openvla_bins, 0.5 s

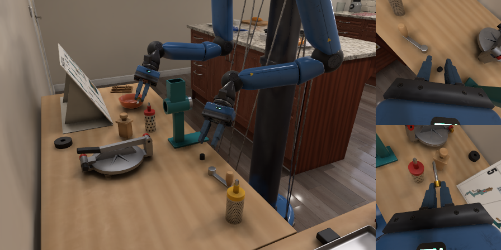R -191 -110 1164, -26 92 -30, -94 -31 -14, 15. L 63 51 926, -39 88 -27, -88 -26 40, 34. Base. Camera 532, -1 -89 -45

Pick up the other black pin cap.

128 128 128 128 128 128 0 122 129 138 119 153 134 91 128 128 128
